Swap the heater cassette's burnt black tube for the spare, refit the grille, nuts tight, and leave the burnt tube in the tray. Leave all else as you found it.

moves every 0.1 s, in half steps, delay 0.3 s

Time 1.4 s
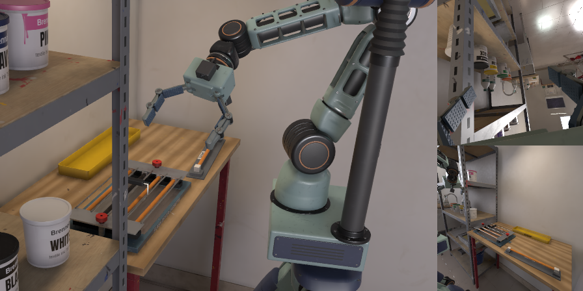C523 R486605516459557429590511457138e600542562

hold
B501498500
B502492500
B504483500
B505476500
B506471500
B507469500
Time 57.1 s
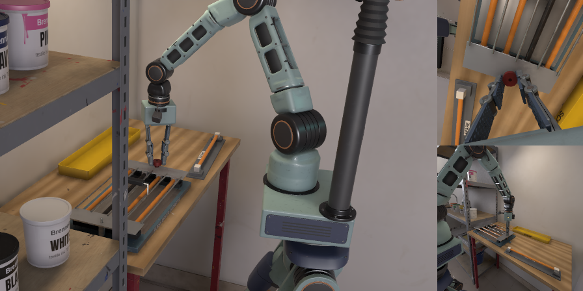C523 R466679642500600501408500460027e528551619

hold
hold
hold
R499498498500494500511
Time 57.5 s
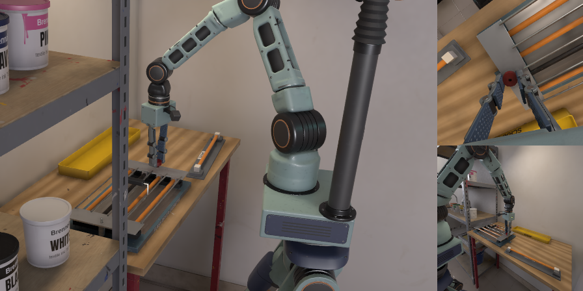C523 R467679642500600500447500415027e531552625

R499498498500496500500
R499498498498538501500
R500500500499586498500
R500502500499608498500
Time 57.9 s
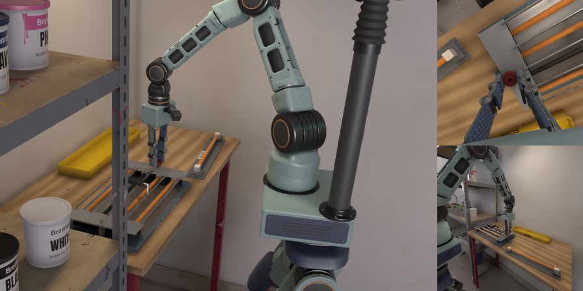C523 R466679642500600500450500414029e531552625

R500500500500612500500
R503500501502612499500
R502500499502610499500
R500500500500612500500
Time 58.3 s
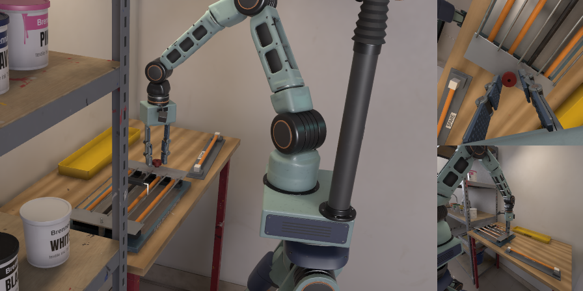C523 R466679642500600499408500460038e529551621

R501500502500612500500
R501500502502610499500
R500500500501610497500
R499500498499610498500
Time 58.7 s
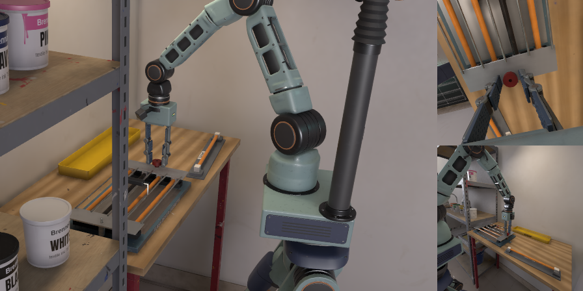C523 R466678642500600500409500541038e526550615

R500500500500612500500
R500500500502612499500
R500500500502608499500
R500500500502610499500
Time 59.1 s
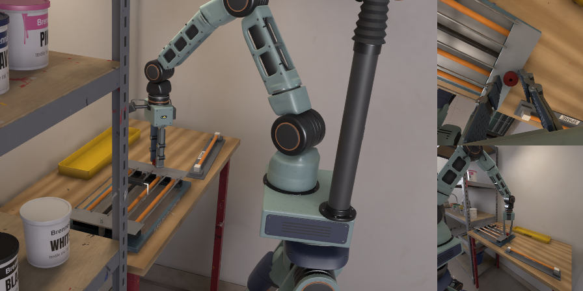C523 R466678642500600499469501595038e522549610

R500500500500610500500
R500502500500612500500
R501502502502610499500
R500500500502610499500
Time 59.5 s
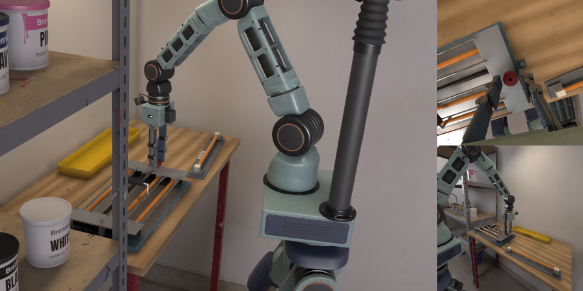C523 R466678642500600500550500587038e518549604

R500500500500610500500
R502500499500612500500
R500500500502610499500
R500500500502610499500
